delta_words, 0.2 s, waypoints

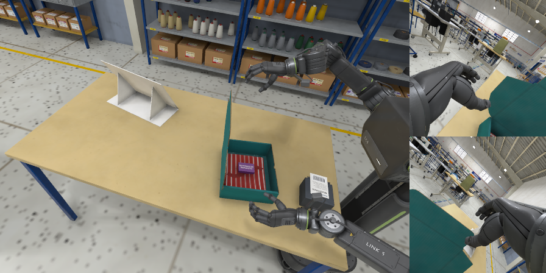R 209 435 690, -51 86 5, -86 -51 8, 52, tips 12 7 105, 17 72 105, 3 72 106, -11 72 102, -22 70 93. L 220 642 349, -54 29 79, 83 0 56, 51, tips 13 -8 105, 18 -71 105, 3 -72 105, -11 -73 102, -24 -74 91. Base. Camera 906, 5 72 69, 100 -7 0

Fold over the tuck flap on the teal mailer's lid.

R left 55 down 7 near 14 tipleft 3 open 1i500500500m500500500r500500500l499503499 L left 38 down 3 away 5 cw 2 open 1t500500500i500500500m500500500r500500500l500500500 B500500500
